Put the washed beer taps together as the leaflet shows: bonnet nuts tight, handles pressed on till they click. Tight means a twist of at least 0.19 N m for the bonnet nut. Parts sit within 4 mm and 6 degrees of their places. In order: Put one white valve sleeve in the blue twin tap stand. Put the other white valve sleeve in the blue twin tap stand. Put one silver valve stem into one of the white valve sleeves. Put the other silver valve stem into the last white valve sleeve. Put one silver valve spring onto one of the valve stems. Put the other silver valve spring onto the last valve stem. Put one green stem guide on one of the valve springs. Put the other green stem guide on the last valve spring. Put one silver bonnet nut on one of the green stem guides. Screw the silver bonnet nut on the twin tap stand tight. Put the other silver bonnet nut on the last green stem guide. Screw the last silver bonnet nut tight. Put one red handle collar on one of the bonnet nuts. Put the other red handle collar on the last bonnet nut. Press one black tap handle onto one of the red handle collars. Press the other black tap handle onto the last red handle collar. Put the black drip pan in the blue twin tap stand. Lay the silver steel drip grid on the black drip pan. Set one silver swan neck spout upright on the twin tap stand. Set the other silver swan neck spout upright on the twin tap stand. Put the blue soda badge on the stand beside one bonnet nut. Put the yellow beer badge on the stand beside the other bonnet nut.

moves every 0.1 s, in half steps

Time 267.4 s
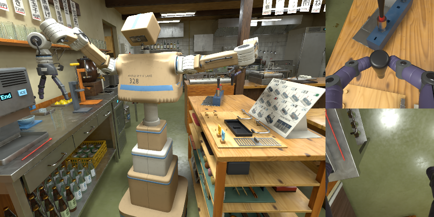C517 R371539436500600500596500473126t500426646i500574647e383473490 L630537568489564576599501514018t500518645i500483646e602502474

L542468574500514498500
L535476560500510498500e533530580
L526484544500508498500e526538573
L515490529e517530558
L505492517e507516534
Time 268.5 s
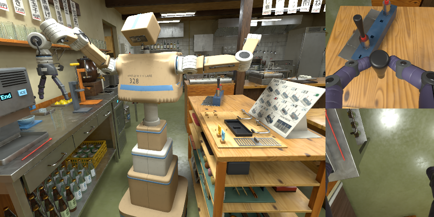C517 R371539436500600500596500473126t500426646i500574647e383473490 L639531583496564577600500505018t500518645i500483646e610510496

B491498500
B481496499
B472493499
B463490499
B454488499
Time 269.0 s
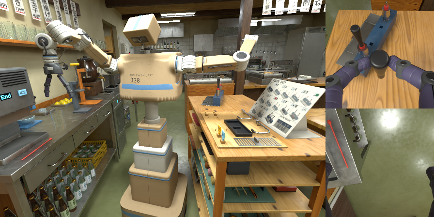C517 R371539448500600500596500472126t500426646i500574647e383473503 L639531595496564577600500505018t500518645i500483646e611510509

B448487499
B441486498
B437484498
B435483498
B435484499
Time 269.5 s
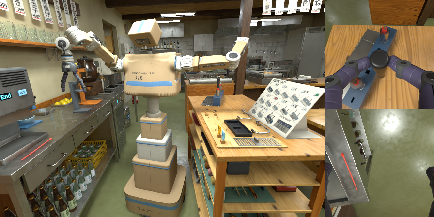C517 R372539483500600500596500472126t500426646i500574647e384473537 L641531627497564577600500504018t500518645i500483646e612510541

B437484499
B438484498
B442486498
B449487499
B455488499
